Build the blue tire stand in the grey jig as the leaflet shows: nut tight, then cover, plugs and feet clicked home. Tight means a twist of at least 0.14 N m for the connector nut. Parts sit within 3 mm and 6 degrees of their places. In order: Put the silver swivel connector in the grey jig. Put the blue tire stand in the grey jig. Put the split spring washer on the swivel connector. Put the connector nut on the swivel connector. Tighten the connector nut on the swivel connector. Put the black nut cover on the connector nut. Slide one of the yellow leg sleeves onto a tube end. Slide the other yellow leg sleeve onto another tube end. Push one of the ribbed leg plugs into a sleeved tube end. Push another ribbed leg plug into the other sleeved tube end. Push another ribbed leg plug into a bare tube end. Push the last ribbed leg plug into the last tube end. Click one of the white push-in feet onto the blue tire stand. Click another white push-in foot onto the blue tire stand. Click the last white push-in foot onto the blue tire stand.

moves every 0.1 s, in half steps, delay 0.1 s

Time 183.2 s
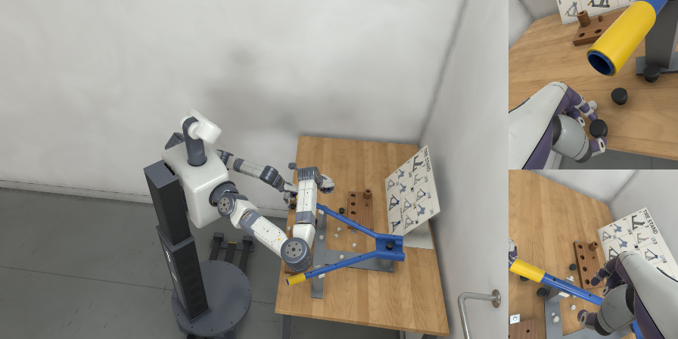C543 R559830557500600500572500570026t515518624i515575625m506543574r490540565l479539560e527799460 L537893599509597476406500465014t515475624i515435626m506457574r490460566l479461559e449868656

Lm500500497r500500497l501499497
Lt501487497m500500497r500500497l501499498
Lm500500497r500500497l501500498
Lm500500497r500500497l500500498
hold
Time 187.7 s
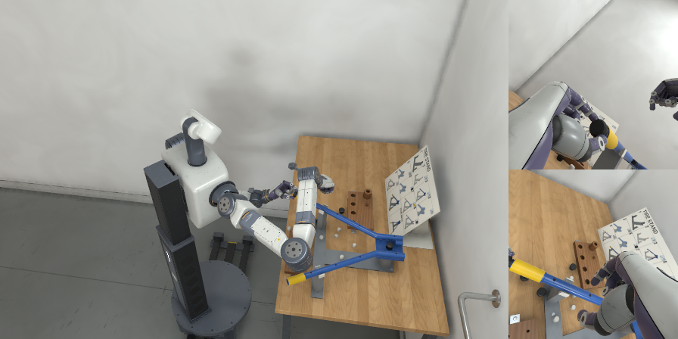C543 R559830557500600500572500570026t515518624i515575625m506543574r490540565l479539560e527799460 L537866592569479431448553433013t515473624i516436626m507455562r490457556l478458551e413891622

L519500484t505460481i507539478
L517500487t507458480i507540477
L517500487
L520500482502500501500
hold
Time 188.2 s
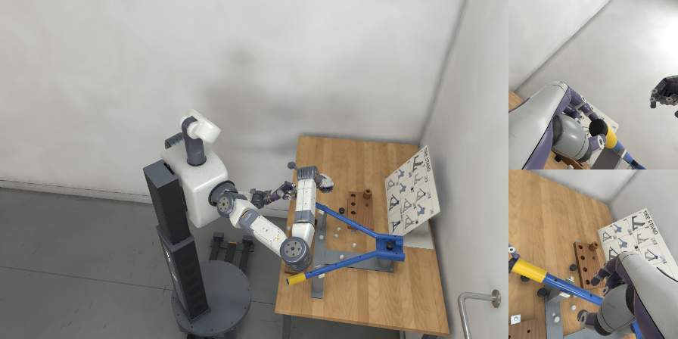C543 R559829558500600500572500570026t515518624i515575625m506543574r490540565l479539560e527799460 L539866591569479431449553433012t515472624i516436625m507455563r490457556l478458551e416891621

L515500486t505460481i508541477m500500499r499500499
L508502490
L501502496
L494500500
L491500505
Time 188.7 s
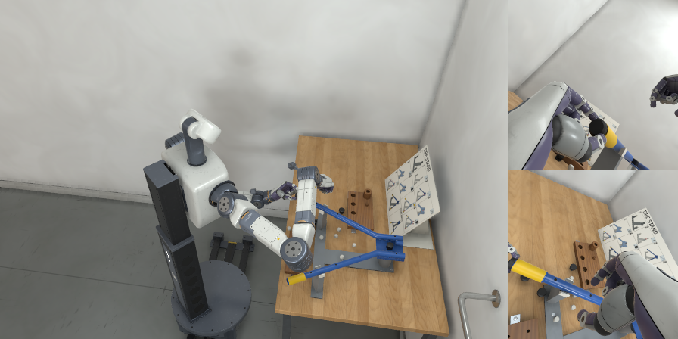C543 R559830557500600500572500569026t515518624i515575625m506543574r490540565l479539560e527799460 L539866591569480431448553433012t515472624i516436625m507455562r489457556l478458551e414891621

L491500505
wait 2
L495500505
hold
L497500505t503478493i504523492
L499500502t501500500i500501500
Lt500502500i499498500
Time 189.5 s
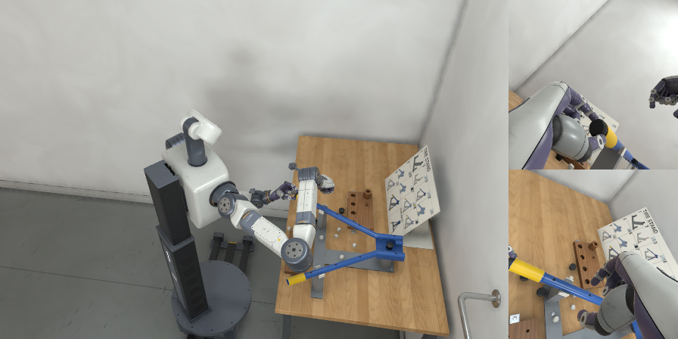C543 R560830557500600500572500570026t515518624i515575625m506543574r490540565l479539560e527799460 L538866591569480431448553433013t515473624i517436626m507455562r489457556l478458551e414891622

Lt500503500i499496500
L501500502t500508499i500491499m500501503r500501502l500501501
Lm500501506r501503503l501503503
Lt500504500r500502506l500501504
Lt500500501i499499501m499500506r500501504l501501503
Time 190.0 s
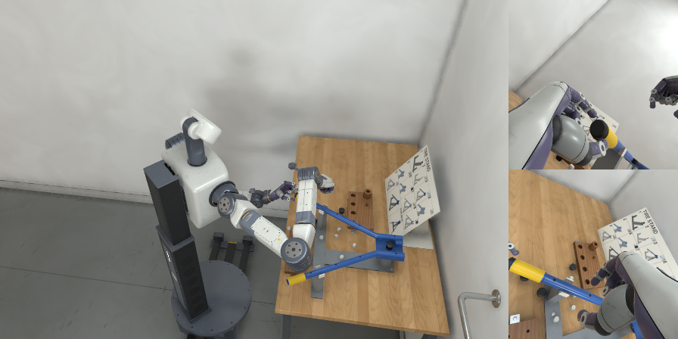C543 R559830557500600500572500570026t515518624i515575625m506543574r490540565l479539560e527799460 L538866592569480431448553433026t515482624i516426625m507456567r490460558l478460553e414891622

Lm499500506l500499504
Li500501500m500501505r500500502l501501504
Lt500499500m500500502r500500502l501501504
R501500498500502500500 Lm500500501r500500502
R502500493 Lm500500501r500500502
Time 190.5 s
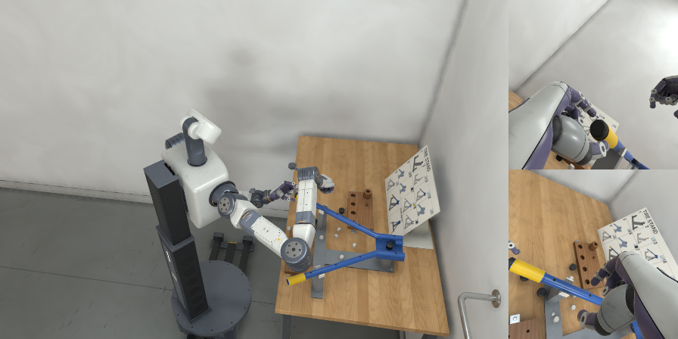C543 R559830557500600500572500569026t515518624i515575625m506543574r490540565l479539560e527799460 L538866592569480430448553433024t515481625i515426625m506456573r490460563l479461559e414891622

R505500488500504500500 Lr500500502
R506498484500504500500
R507498481499506498500
R507498479499506498500
R506500478500508500500
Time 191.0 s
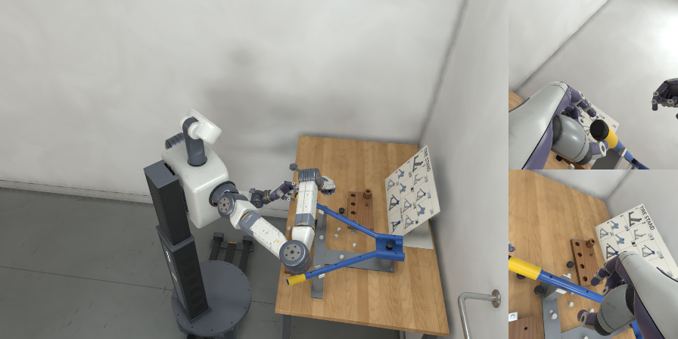C543 R561829553501600500575499567026t515518624i515575625m506543574r490540565l479539560e525802458 L538866592569480430448553433024t515481624i515426625m506457574r490460565l479461560e414891622

R506500478500508500500
R507502479500506500500
R505502480501506502500
R505504482501506502500e490516492
R505504486e498530499 Le500500500
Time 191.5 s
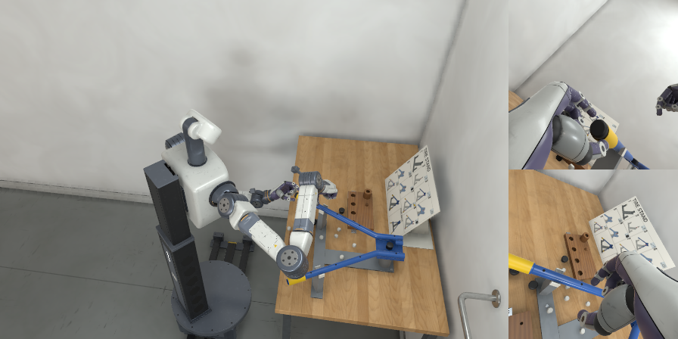C543 R562830549500600500578500563026t515518624i515575625m506543574r490540565l479539560e523805456 L538866592569480430448553433024t515481624i515426625m506457574r490460565l479461560e414891622

R502506491502502501500e501536502
R499504498502502501500e505540505
R499508502503500503500e512546513
R496506509e517542518
R497506513501496502500e517534516
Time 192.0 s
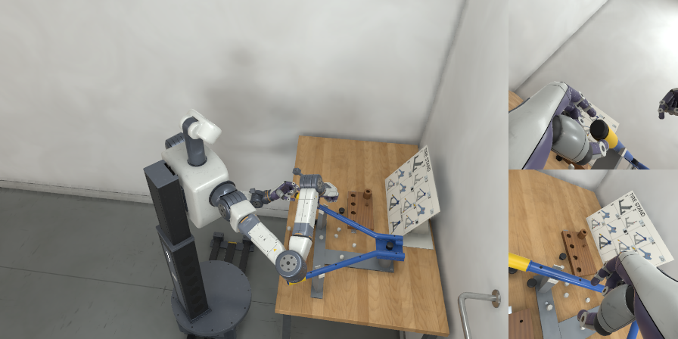C543 R562831547499600502579500561026t515518624i515575625m506543574r490540565l479539560e523815457 L538866592569480430448553433024t515481624i515426625m506457574r490460565l479461560e414891622

R496502516501496502500e517526516
R494500516501494502500e517522518
R493500519500494500500e517520518
R495498520499494498500e521518523
R494498522499494498500e521514523
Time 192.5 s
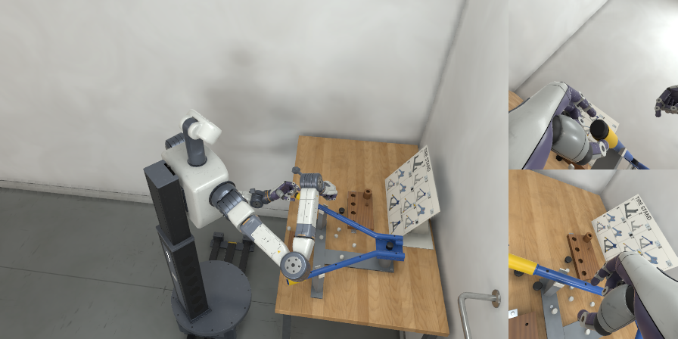C543 R561831551498600502577500564026t515518624i515575625m506543574r490540565l479539560e528820462 L538866592569480431448553433024t515481624i515426625m506457574r490460565l479461560e414891622

R494496522499494498500e521510523
R495494520498494499500e517500516
R496496516498494499500
R495496514498494499500
R497498511e511504511
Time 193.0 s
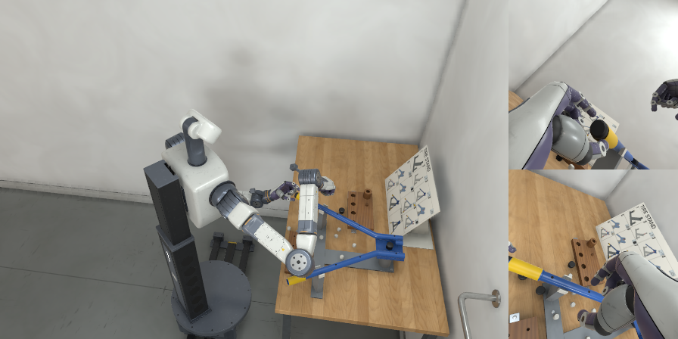C543 R560830556499600500573500568026t515518624i515575625m506543574r490540565l479539560e532821467 L538866592569480431448553433024t515481624i515426625m506457574r490460565l479461560e414891622

R498496509499498498500e508498508
R499498504
hold
hold
hold
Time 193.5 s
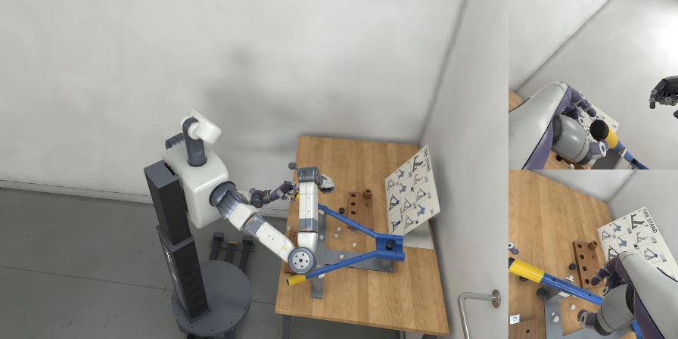C543 R559830557500600500572500569026t515518624i515575625m506543574r490540565l479539560e533821468 L538866592569480430448553433024t515481624i515426625m506457574r490460565l479461560e414892622

R516520512501494502500i500499500 L481496516
R530542527504488505500 L463490533501500502500
R547566543504480507500 L445482557507498510500
R560578552505474509500 L437472573514498519500
R569588555507468510500 L432464583522496527500
